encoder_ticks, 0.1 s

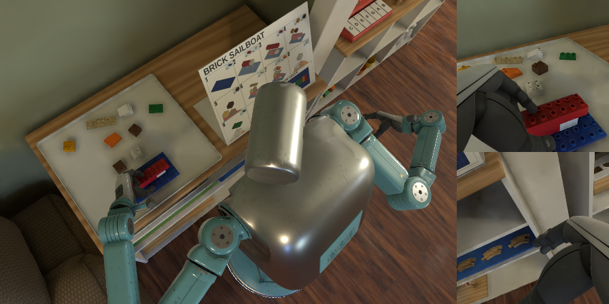R joints -53 -2 83 113 120 -93 -5, 77 -421 738, 26 79 -55, 76 -52 -40, 96, tips 15 -12 123, 21 106 124, 4 106 125. L joints 123 109 -91 142 103 -50 38, 425 277 850, -4 -57 -82, -100 8 0, 23, tips 15 -21 124, 14 -74 126, 6 -44 74. Torso joints 78. Base. Camera 99 328 1823, 22 -29 -93, -69 -72 6
1447,2023,2994,3331,3417,994,1995,96,15,-12,123,21,106,124,4,106,125,3449,3284,1012,3659,3223,1476,2483,23,15,-21,124,14,-74,126,6,-44,74,78,0,0,2048

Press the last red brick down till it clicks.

1448,2023,2993,3331,3416,994,1995,96,15,-12,123,21,106,124,4,106,125,3438,3283,1002,3665,3206,1492,2488,23,15,-21,124,15,-73,126,6,-44,74,78,0,0,2048
